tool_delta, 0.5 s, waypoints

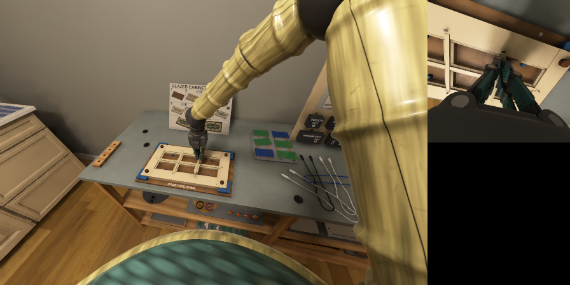R -71 550 498, 0 100 0, 99 0 -17, 7. Base. Camera 619, 0 68 73, 100 0 0

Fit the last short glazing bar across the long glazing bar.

R500501499500500500493 B500500500
